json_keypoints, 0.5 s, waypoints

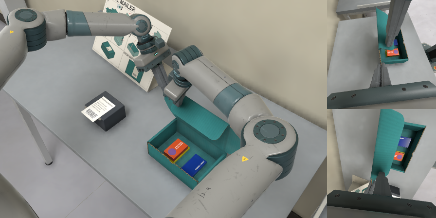R 695 81 226, 18 25 -95, -98 0 -19, 0. L 734 159 194, -2 -50 -87, -100 1 2, 2. Base. Camera 101 -368 1038, 50 43 -75, 65 -76 -1
{"right": {"points": [673.1, 51.1, 339.6, 704.9, 81.3, 227.5, 685.3, 81.2, 223.7]}, "left": {"points": [736.9, 218.2, 298.2, 723.2, 158.7, 194.3, 745.4, 158.5, 193.9]}, "base": [0.0, 0.0, 0.000]}

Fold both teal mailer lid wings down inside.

{"right": {"points": [639.8, 42.1, 325.2, 669.5, 71.1, 212.1, 649.8, 71.0, 208.7]}, "left": {"points": [737.3, 220.6, 296.5, 725.5, 160.2, 193.0, 745.5, 160.3, 192.6]}, "base": [-0.4, 0.0, 0.000]}
